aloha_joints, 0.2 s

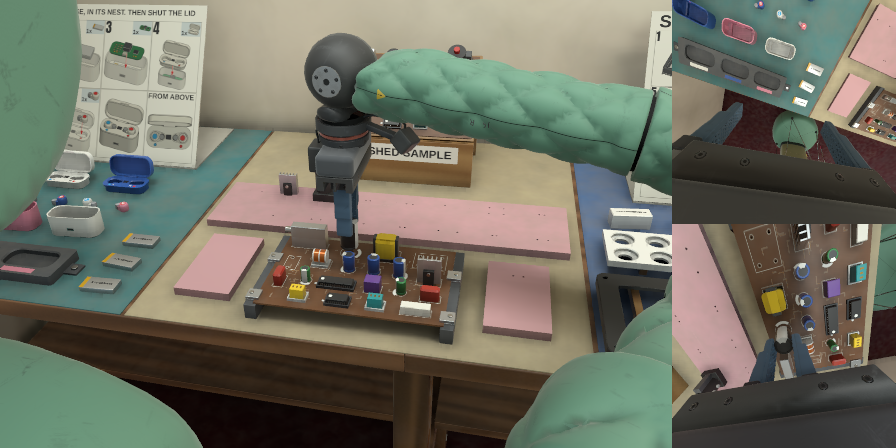R joints 90 42 -84 114 -88 96 -11, 695 -119 898, 0 0 -100, -99 13 0, 23. L joints 92 54 -64 111 102 -115 60, 680 293 1086, 0 0 -100, 0 -100 0, 110. Torso joints 505. Camera -57 -213 1350, 85 12 -52, 12 -99 -4
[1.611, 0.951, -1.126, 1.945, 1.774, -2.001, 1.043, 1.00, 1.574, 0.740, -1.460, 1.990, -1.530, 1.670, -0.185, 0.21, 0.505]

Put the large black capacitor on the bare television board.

[1.611, 0.951, -1.126, 1.945, 1.773, -2.001, 1.043, 1.00, 1.570, 0.739, -1.462, 1.989, -1.534, 1.668, -0.193, 0.00, 0.505]
